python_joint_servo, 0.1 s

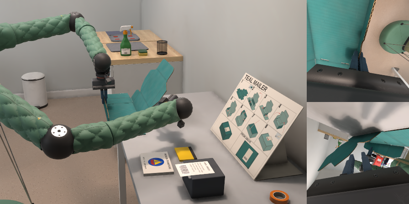R joints 61 42 -57 71 -42 84 -118, 886 -233 109, -24 93 -29, -76 -36 -53, 22. L joints 98 32 -108 115 89 -75 -9, 665 31 55, 0 0 -100, -100 1 0, 3. Torso joints 598. Base. Camera 535 -1684 700, 21 91 -36, 98 -22 0
right.servo_j([1.066, 0.731, -1.003, 1.239, -0.731, 1.459, -2.063])
right.gripper.move(0.022)
left.servo_j([1.704, 0.567, -1.880, 2.002, 1.561, -1.308, -0.160])
left.gripper.move(0.003)
torso.move(0.598)
base.move(0.000, 0.000, 0.000)

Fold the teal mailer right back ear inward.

right.servo_j([1.094, 0.697, -1.007, 1.194, -0.877, 1.556, -2.374])
left.servo_j([1.703, 0.566, -1.880, 1.999, 1.567, -1.310, -0.163])
left.gripper.move(0.000)
